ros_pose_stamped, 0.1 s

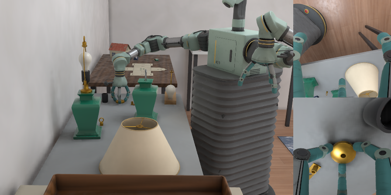R 465 -486 737, 0 1 -100, -51 -86 0, 47, tips 0 -29 146, 29 16 146, -28 16 146. L 289 436 1037, 0 0 -100, 22 97 0, 142, tips 0 82 147, 71 -41 147, -71 -41 147. Base. Camera 1380 1426 1421, -47 -83 -30, -87 50 1
right_pose: {position: {x: 0.4650, y: -0.4860, z: 0.7368}, orientation: {x: -0.965, y: 0.264, z: 0.001, w: 0.002}}
right_gripper: {position: 0.0472}
right_thumb: {thumb_x: 0.0000, thumb_y: -0.0292, thumb_z: 0.1463}
right_index: {index_x: 0.0292, index_y: 0.0165, index_z: 0.1461}
right_middle: {middle_x: -0.0278, middle_y: 0.0163, middle_z: 0.1461}
left_pose: {position: {x: 0.2890, y: 0.4365, z: 1.0372}, orientation: {x: 0.113, y: 0.994, z: 0.001, w: 0.000}}
left_gripper: {position: 0.1421}
left_thumb: {thumb_x: 0.0000, thumb_y: 0.0820, thumb_z: 0.1466}
left_index: {index_x: 0.0711, index_y: -0.0410, index_z: 0.1465}
left_middle: {middle_x: -0.0711, middle_y: -0.0410, middle_z: 0.1465}
base: {forward: 0.0000, left: 0.0000, turn_left: 0.000}

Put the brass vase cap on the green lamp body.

right_pose: {position: {x: 0.4654, y: -0.4674, z: 0.7715}, orientation: {x: -0.964, y: 0.264, z: 0.000, w: 0.003}}
right_gripper: {position: 0.0324}
right_thumb: {thumb_x: 0.0000, thumb_y: -0.0143, thumb_z: 0.1409}
right_index: {index_x: 0.0095, index_y: 0.0056, index_z: 0.1387}
right_middle: {middle_x: -0.0092, middle_y: 0.0052, middle_z: 0.1385}
left_pose: {position: {x: 0.2890, y: 0.4363, z: 1.0373}, orientation: {x: 0.113, y: 0.994, z: 0.000, w: 0.001}}
base: {forward: -0.0001, left: -0.0001, turn_left: 0.000}
